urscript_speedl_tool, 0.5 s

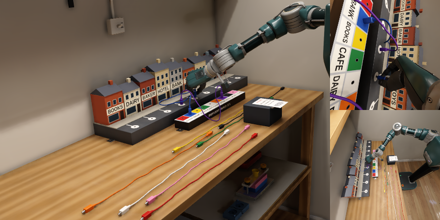R 88 471 1601, -12 72 68, -98 1 -19, 3, tips 17 29 125, 17 49 125, 6 45 62, -10 44 55, -22 42 50. Base. Camera 550, -3 32 95, 100 8 0

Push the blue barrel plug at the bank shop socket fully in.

speedl(in_tool([0.007, -0.004, 0.008, 0.00, 0.00, 0.00]), a=5)
rq_move(255)
set_thumb([0.000, 0.000, 0.000])
set_index([0.000, 0.000, 0.000])
set_middle([0.000, 0.000, 0.000])
set_ring([0.000, 0.000, 0.000])
set_little([0.000, 0.000, 0.000])
set_base([0.000, 0.000, 0.000])
